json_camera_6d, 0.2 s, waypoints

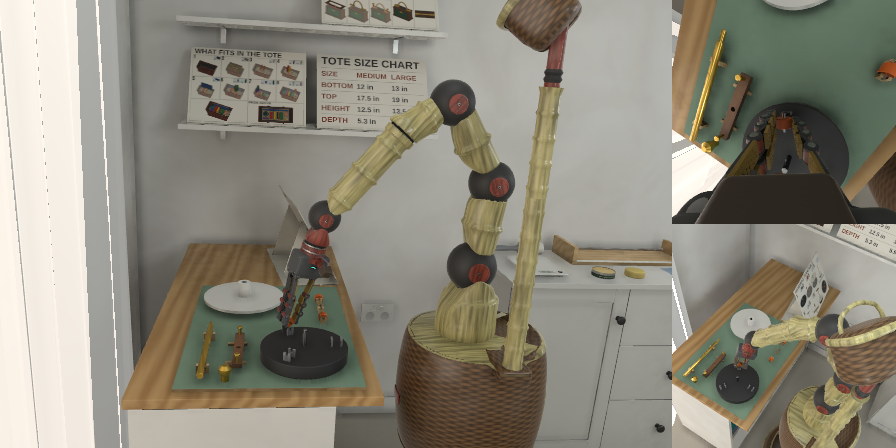R -118 237 1514, -33 92 22, 77 12 62, 25. Camera 714, 5 -97 -26
{"arm": {"position": [-0.118, 0.237, 1.514], "rotation": [-0.543, -0.376, 0.751, 0.774, 0.123, 0.621], "gripper": 0.025}}

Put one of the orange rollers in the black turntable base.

{"arm": {"position": [-0.119, 0.242, 1.515], "rotation": [-0.543, -0.376, 0.751, 0.774, 0.124, 0.622], "gripper": 0.015}}
